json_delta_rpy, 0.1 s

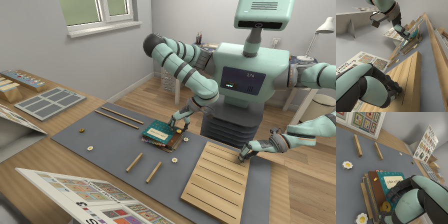R 477 -164 881, 0 0 -100, 52 -85 0, 28, tips 13 19 104, 19 59 106, 5 60 105. L 481 97 857, 24 -34 -91, -51 76 -41, 0, tips 12 -40 100, 21 -41 105, 3 -40 104. Base. Camera 957 35 1345, -72 -38 -58, -48 88 2

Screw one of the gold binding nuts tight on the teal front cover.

{"right": {"position": {"x": 0.7, "y": -0.2, "z": 0.4}, "rotation": {"roll": -0.1, "pitch": 0.1, "yaw": 11.6}}}
